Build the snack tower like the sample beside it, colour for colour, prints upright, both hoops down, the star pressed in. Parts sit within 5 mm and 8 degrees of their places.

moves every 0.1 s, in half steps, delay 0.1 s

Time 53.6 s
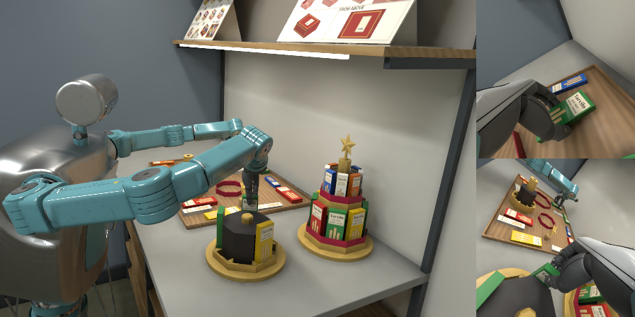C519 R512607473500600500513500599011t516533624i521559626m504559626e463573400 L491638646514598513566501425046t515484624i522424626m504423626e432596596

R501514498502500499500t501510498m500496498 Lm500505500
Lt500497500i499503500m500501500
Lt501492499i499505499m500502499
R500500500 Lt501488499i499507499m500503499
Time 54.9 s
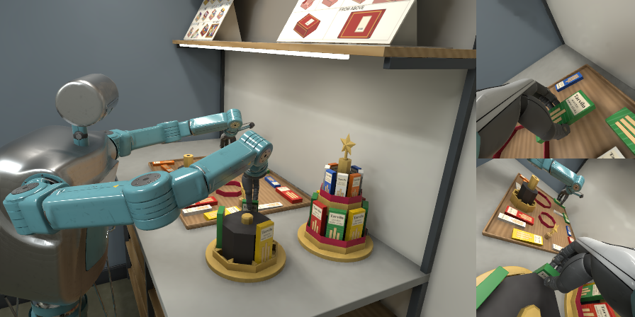C519 R513610472501600501513499599016t515530625i522561626m503562625e463574398 L493626632516599505552496415041t515481624i521426625m504426625e428593599

R500464500502500499500t500492500e495478506 L523462401487536498500e498476501
R498458499504498501500m501506500 L523464401488536495500e501476498
R497456497504496501500t500499500 L523464401488536495500e505478494
R497466497504496501500 L521464402488536493500e507472494
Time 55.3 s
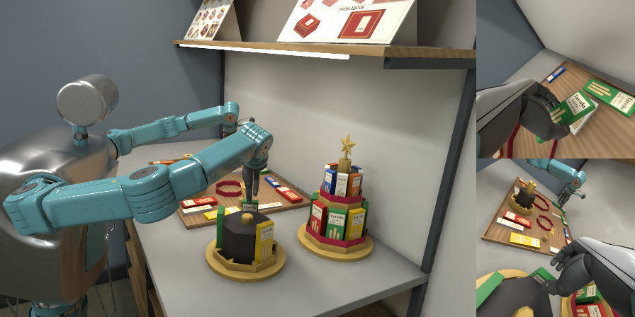C519 R512603472500600502513498599035t515522625i522572626m504571626e462571399 L497618611517598493528488405041t515481624i521426625m504426625e427588600

R497480497505498503500 L521466402488536493500e503466495
R499488496 L519464403487536491500e504460493
R497486497504498501500 L515464402489536491500e502470493
R492472494511494501500 L511464403488534489500e509478489
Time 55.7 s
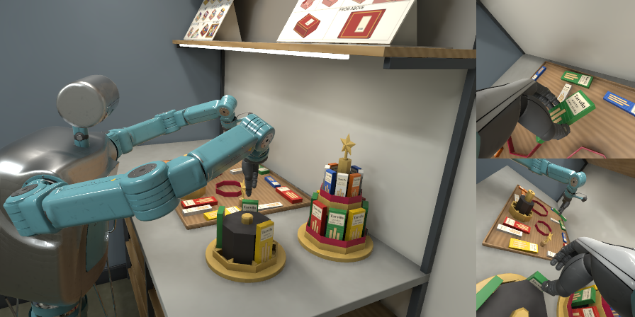C519 R512598472499600505511495599035t515522625i522572626m504572626e462570399 L502610590519596480502479402041t515481624i521426625m504426625e428582599

R489466491516492506500 L511466403488534489500e513488488
R488458489521490506500 L509464403488534487500e510492491
R485458490521488506500 L505466403490534486500e510492491
R486456487523486506500 L503466403489534484500
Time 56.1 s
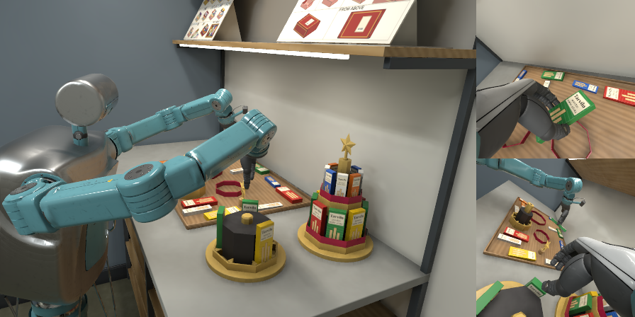C519 R510591470496599516506484599035t515522625i522572626m504572626e461570397 L504603569520592468476473407041t515481624i521426625m504426625e430578596

R484458488524488505500 L498464402489534483500
R484462488524488503500 L494466404489532483500
R484462488522488504500 L493466404491532482500
R486462487522488504500 L488466403491532482500
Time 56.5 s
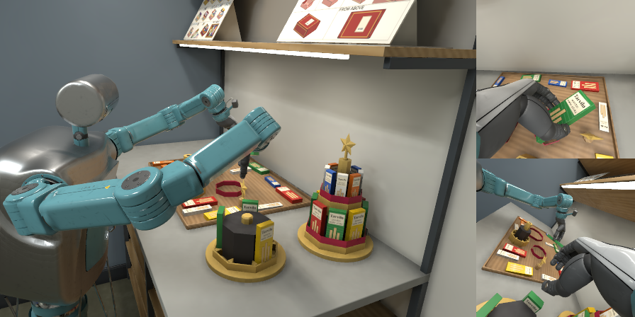C519 R506581469491594532498468595035t515522625i522572626m504572626e461572394 L503595548522587456451471418041t515481624i521426625m504426625e432577594

R484462488524488503500 L486466402490530480500e511492488
R484462488524488503500e502522493 L482466403489530478500e509488487
R484462488524488503500e506528498 L476464405489530478500e510494485
R485462490526490503500e506528498 L474466404489528478500e522502481
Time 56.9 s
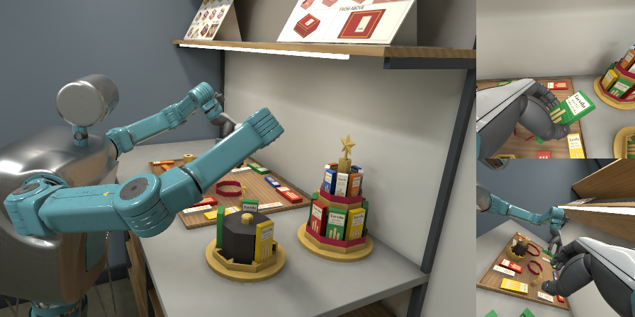C519 R502573467485587546490452587035t515522625i522572626m504572626e461575392 L500588527523581445430475433041t515481624i521426625m504426625e435575591

R485464490525490501500e506530500 L474468404491528476500
R485466490525490501500e504528499 L474466404491528476500
R483466492523490501500e506526505 L472466406491526476500
R483468492523490501500e506526507 L474470412491524476500
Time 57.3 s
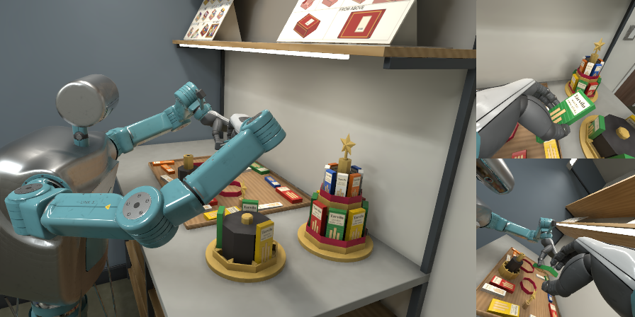C519 R499565465481578560485437576035t515522625i522572626m504572626e462581392 L495580506524573435414485451041t515481624i521426625m504426625e440575586

R484474496521492500500e504526505 L477472421491522478500
R485482505518494499500 L481478435494518481500
R484490511516494499500 L485482448495512485500
R486506517e504532507 L491490469497508490500
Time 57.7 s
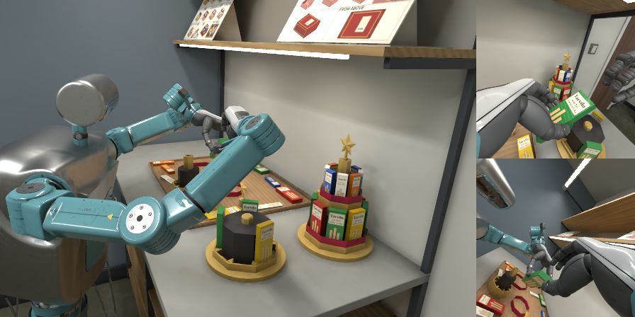C519 R496559465477568570481426565035t515522625i522572626m504572626e463586392 L490574489524565428406497466041t515481624i521426625m504426625e444573580

R492516521
R494514516 L500500500498500501500
hold
hold
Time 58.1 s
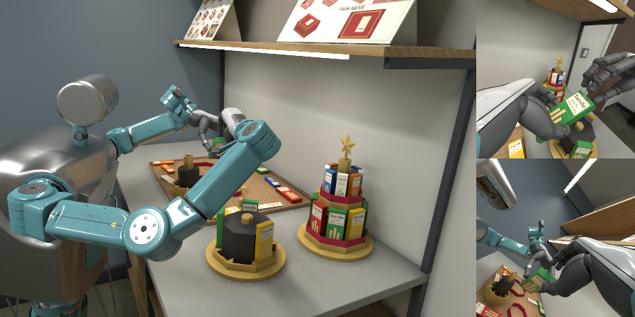C519 R493560468476565572479424561035t515522625i522572626m504572626e464591394 L488573485524563426405500469041t515481624i521426625m504426625e445573579

hold
Lt499490499m500504500
hold
R501502502t500505500i500496500m500497500
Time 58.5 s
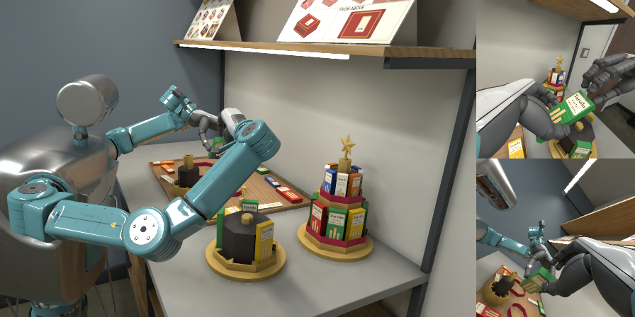C519 R493561468476565572480424561035t515522625i522572626m504572626e464591393 L488573485524563426405500469041t514481624i521426625m504425625e445573579

R498510509502504501500t500507500i500494500m500494500 Lt500492499i500505499
R495520518503506503500t500507500i500494500 Lt501493499i500504499m500503499
R493520519t500506500i500494500m500494500
R496514514t500506500i500494500m500494500
